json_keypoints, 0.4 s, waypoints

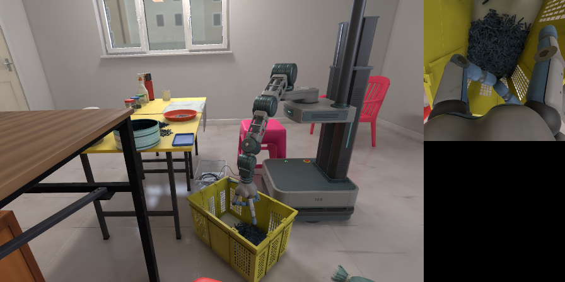R 449 393 280, 0 0 -100, -97 -24 0, 0, tips 0 -8 127, 110 0 149, 0 10 128, -111 0 149. Camera 572 1282 997, 4 -93 -36, -100 -3 -3
{"arm": {"points": [448.6, 393.2, 400.0, 458.6, 395.3, 280.0, 439.2, 390.4, 280.0], "thumb": [0.0, -8.3, 127.4], "index": [110.1, 0.0, 149.1], "middle": [0.0, 9.8, 127.5], "ring": [-110.7, 0.0, 148.8]}}

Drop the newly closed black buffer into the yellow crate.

{"arm": {"points": [448.7, 393.3, 363.4, 458.8, 395.4, 243.5, 439.4, 390.5, 243.4], "thumb": [0.0, -6.6, 126.3], "index": [111.4, 0.0, 148.1], "middle": [0.0, 7.6, 125.5], "ring": [-116.5, 0.0, 144.5]}}
